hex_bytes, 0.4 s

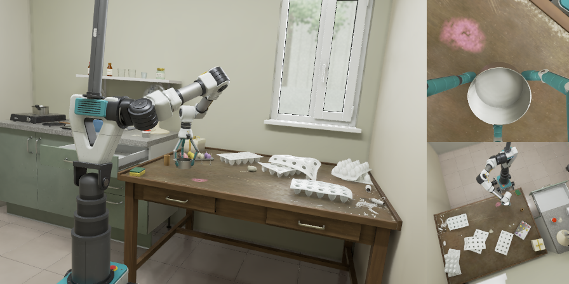R -138 434 1737, 0 100 0, -97 0 24, 84, tips 0 -46 199, 43 25 199, -42 25 200. Base. Camera 509, 1 17 99, 100 -7 0

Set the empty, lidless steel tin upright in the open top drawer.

6D2B9F5F47F77F57C29B0800800800800800800800800800800800800
